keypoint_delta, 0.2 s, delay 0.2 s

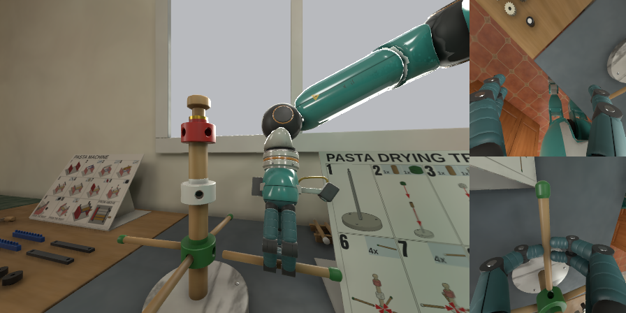R 65 165 231, -9 97 -25, -25 -26 -93, 7, tips 0 -14 130, 12 10 131, -12 10 131. L -312 64 87, 1 100 0, 86 -1 51, 126, tips 0 75 145, 12 -74 147, -12 -74 147. Base. Head -31 0. Camera 254, 0 0 100, 100 0 0

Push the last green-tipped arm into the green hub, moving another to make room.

R494499500496497494500501508t500503498i500496498m500496498 L500500500 B500500500
